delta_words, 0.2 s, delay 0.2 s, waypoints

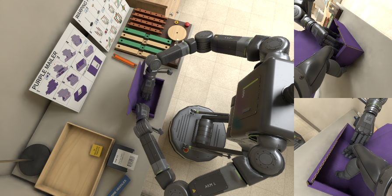R 17 982 358, -1 100 0, -27 0 -96, 63, tips 16 8 124, 21 88 125, 4 83 125, -13 86 121, -27 87 110. L -37 977 228, -32 94 14, -28 4 -96, 16, tips 16 -35 122, 21 -66 125, 5 -65 124, -12 -64 121, -28 -65 109. Base. Camera 999, 0 95 31, 100 0 0

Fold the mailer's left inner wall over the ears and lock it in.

R right 4 down 15 away 2 tipaway 0 close 2t499502501i500498501m500501501r500500500l499501499 L left 2 down 1 near 1 tipaway 0 close 15t502477492i499518495m500508498r500502499l500504500 B500500500
